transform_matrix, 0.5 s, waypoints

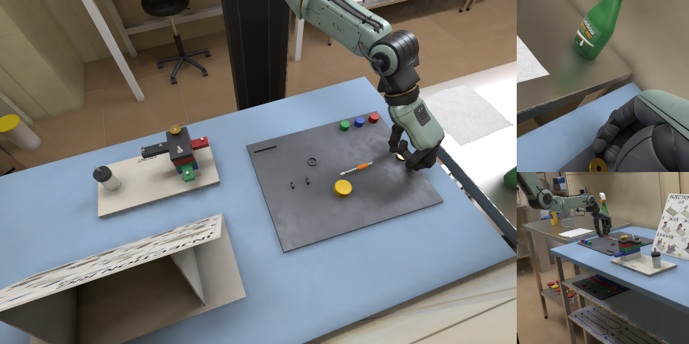R 474 504 30, 0 -1 -100, 61 79 -1, 33, tips 19 30 149, 31 82 150, 8 82 150, -13 48 80. Base. Camera 936 246 600, -51 -14 -85, -20 98 -4
matrix: -0.791 0.612 -0.002 0.474 0.612 0.791 -0.005 0.504 -0.001 -0.006 -1.000 0.030; gripper: 0.033; thumb: 0.019 0.030 0.149; index: 0.031 0.082 0.150; middle: 0.008 0.082 0.150; ring: -0.013 0.048 0.080
base: 0.000 0.000 0.000

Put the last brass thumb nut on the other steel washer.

matrix: -0.790 0.612 0.000 0.473 0.612 0.790 -0.004 0.503 -0.002 -0.003 -1.000 0.027; gripper: 0.026; thumb: 0.019 0.035 0.149; index: 0.031 0.076 0.150; middle: 0.008 0.077 0.150; ring: -0.014 0.048 0.079
